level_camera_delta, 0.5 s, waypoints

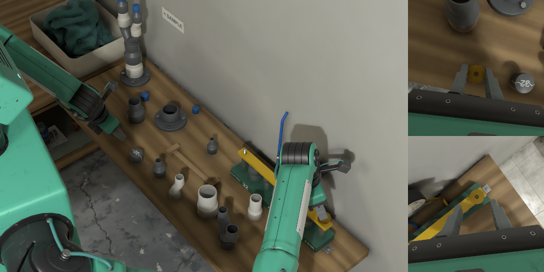R 269 1272 964, 33 94 7, 18 1 -98, 50. L -276 1394 1334, 31 91 28, 69 -1 -73, 29. Base. Camera 2190, -1 73 69, 100 1 0

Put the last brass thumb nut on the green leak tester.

R500500500500500500500 L677436430500551500471 B500500500
